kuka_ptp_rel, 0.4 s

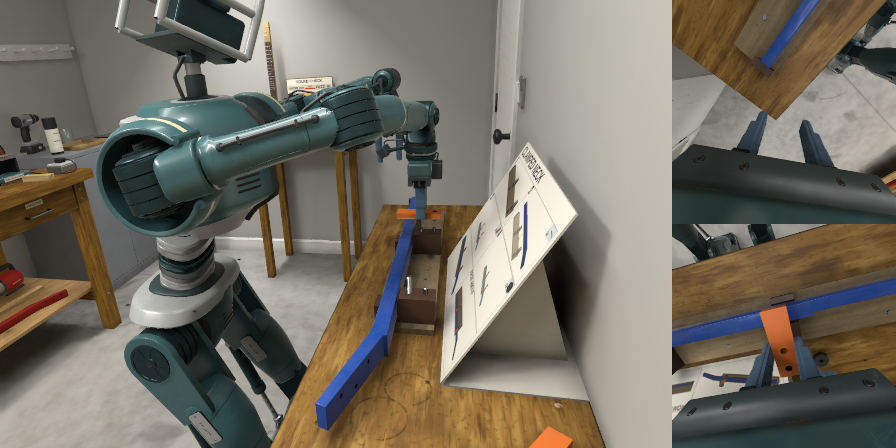R joints 103 -14 -104 62 -70 81 77, 441 148 992, 0 0 -100, 7 100 0, 29. L joints 80 90 -64 109 -85 104 133, 352 458 1048, 1 -1 -100, -92 -39 0, 46. Torso joints 400. Base. Camera 445 -836 1338, -19 92 -35, 98 17 -7

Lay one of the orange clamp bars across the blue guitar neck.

R: PTP_REL {A1 -0.55, A2 -1.29, A3 -0.18, A4 -1.79, A5 -0.10, A6 0.02, A7 -0.43}
R: GRIP(0.9)
